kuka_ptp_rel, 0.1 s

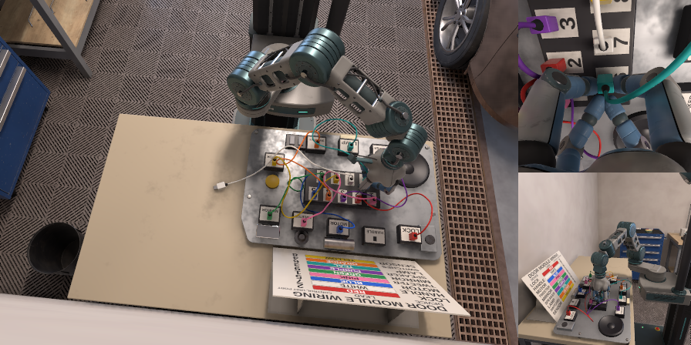R joints 25 -87 33 87 0 61 -71, 415 314 72, 0 -1 -100, -68 73 -1, 10, tips 0 -20 156, 23 0 157, 0 9 151, -9 0 151. Torso joints 592. Base. Camera 830 6 1074, -38 -3 -93, -11 99 1

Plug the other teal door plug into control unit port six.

PTP_REL {A1 0.02, A2 0.01, A3 0.19, A4 0.08, A5 0.01, A6 -0.27, A7 -0.04}
GRIP(0.0)
